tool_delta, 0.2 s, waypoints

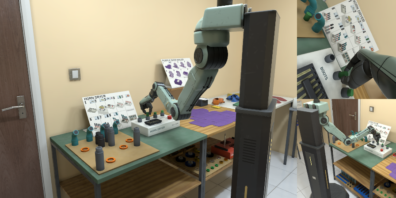R -15 456 1659, 15 93 33, -87 -3 50, 6, tips 20 39 149, 21 74 150, 8 54 76, -13 52 67. Base. Camera 584, 0 21 98, 100 2 0

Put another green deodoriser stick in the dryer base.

R504500510500500500494t503518495i503483494m500500500r500500500 B500500500
